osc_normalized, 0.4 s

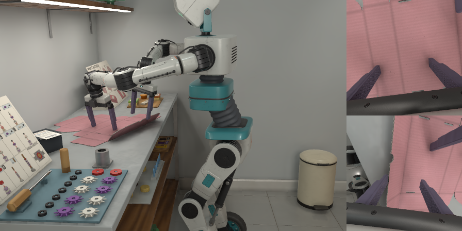R 384 93 70, 20 -5 -98, 96 -21 20, 84. L 560 159 17, -4 -20 -98, -98 21 0, 128. Base. Camera -301 1683 512, 30 -92 -25, -95 -30 -3

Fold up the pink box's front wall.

[0.137, -0.029, 0.025, 0.012, 0.047, 0.003, 0.50, 0.000, 0.000, 0.000, 0.000, 0.000, 0.000, -1.00, 0.000, 0.000, 0.000]
